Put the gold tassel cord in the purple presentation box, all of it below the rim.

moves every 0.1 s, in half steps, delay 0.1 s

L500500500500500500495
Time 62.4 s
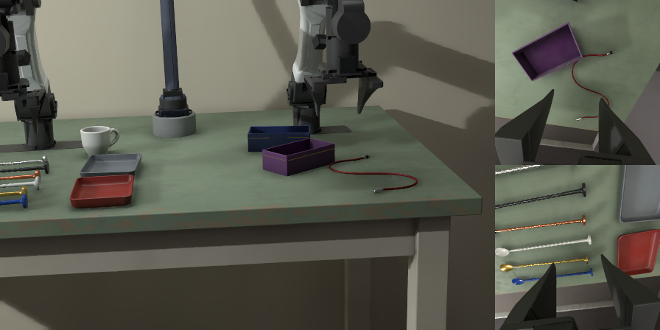C515 R392583613500600503599500512075 L539583631500600502599500512075

L497500504500504500500
L496502509500508500495
L490502519500516502500
L480502529500526502495
L475502536498536502500
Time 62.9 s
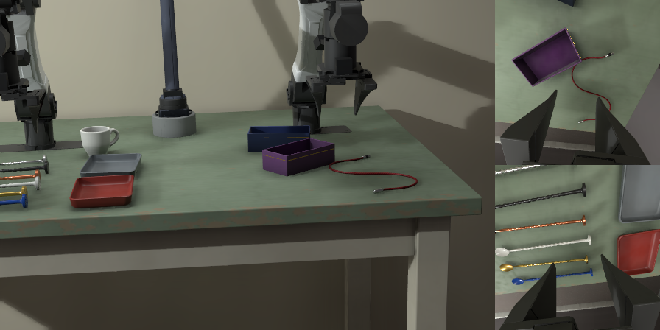C515 R392583613500600503599500512075 L538583633499600503600501505060

L474502542498540502495
L475502544499540504500
L475504544499540504494
L473506544500540502500
L473506544500540502495
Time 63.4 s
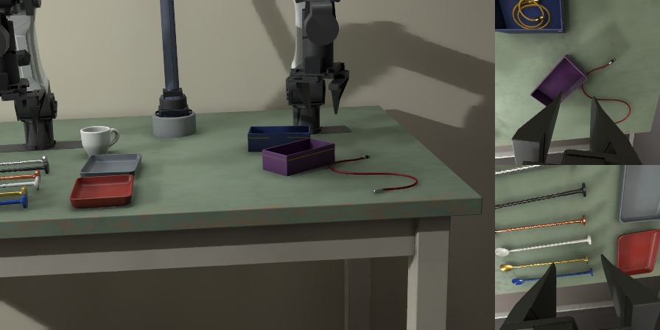C515 R392583613500600503599500512075 L532584644498600503596503471049

L473506544499540504500
L475506544499540504495
L476506542502540502500
L474506542502542502495
L474506542500540502500
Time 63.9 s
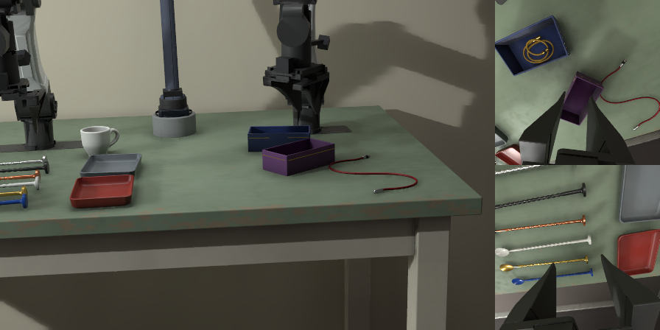C515 R392583613500600503599500512075 L525586654497600505580505441034

L473508544500540502496
L473508544502540502500
L474508542502540502500
L471508543502542502500
L473508546502542502495
